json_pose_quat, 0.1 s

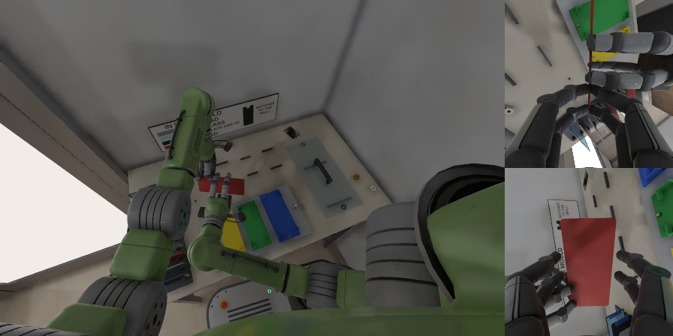R 461 -12 140, 88 -32 -36, -34 12 -93, 82, tips 18 -49 147, 18 49 147, -18 49 147, -18 -49 147. L 502 36 170, -33 12 -93, -88 32 36, 0, tips 18 7 144, 18 -6 143, -18 -6 143, -18 7 143. Base. Head -15 58. Camera 100 -18 822, 51 -14 -85, -26 -97 0
{"right": {"position": [0.461, -0.012, 0.140], "rotation": [0.323, -0.474, 0.676, -0.462], "gripper": 0.082, "thumb": [0.018, -0.049, 0.147], "index": [0.018, 0.049, 0.147], "middle": [-0.018, 0.049, 0.147], "ring": [-0.018, -0.049, 0.147]}, "left": {"position": [0.502, 0.036, 0.170], "rotation": [0.104, 0.565, -0.805, -0.148], "gripper": 0.000, "thumb": [0.018, 0.007, 0.144], "index": [0.018, -0.006, 0.143], "middle": [-0.018, -0.006, 0.143], "ring": [-0.018, 0.007, 0.143]}, "base": [0.000, 0.000, 0.000], "head": [-0.260, 1.010]}

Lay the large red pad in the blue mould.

{"right": {"position": [0.464, -0.013, 0.138], "rotation": [0.324, -0.474, 0.676, -0.461], "gripper": 0.073, "thumb": [0.018, -0.045, 0.147], "index": [0.018, 0.043, 0.147], "middle": [-0.018, 0.044, 0.147], "ring": [-0.018, -0.044, 0.147]}, "left": {"thumb": [0.018, -0.015, 0.130], "index": [0.018, 0.027, 0.120], "middle": [-0.018, 0.028, 0.120], "ring": [-0.018, -0.028, 0.119]}}
